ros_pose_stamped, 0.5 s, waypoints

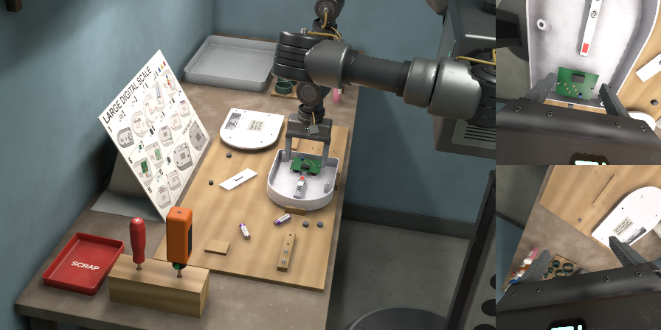R 450 -292 199, 11 -9 -99, 64 77 0, 110. L 424 -13 65, 0 0 -100, 100 -2 0, 85. Base. Camera 311 1420 936, 16 -83 -53, -98 -21 5
right_pose: {position: {x: 0.4503, y: -0.2916, z: 0.1986}, orientation: {x: 0.340, y: 0.938, z: -0.023, w: 0.065}}
right_gripper: {position: 0.1100}
left_pose: {position: {x: 0.4239, y: -0.0131, z: 0.0645}, orientation: {x: -0.713, y: -0.701, z: 0.000, w: 0.000}}
left_gripper: {position: 0.0849}
base: {forward: 0.0000, left: 0.0000, turn_left: 0.000}

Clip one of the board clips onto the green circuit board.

right_pose: {position: {x: 0.4499, y: -0.2914, z: 0.1987}, orientation: {x: 0.340, y: 0.938, z: -0.023, w: 0.066}}
left_pose: {position: {x: 0.5748, y: 0.0564, z: 0.0848}, orientation: {x: -0.787, y: -0.616, z: -0.001, w: 0.000}}
left_gripper: {position: 0.0208}
base: {forward: -0.0001, left: 0.0000, turn_left: 0.000}
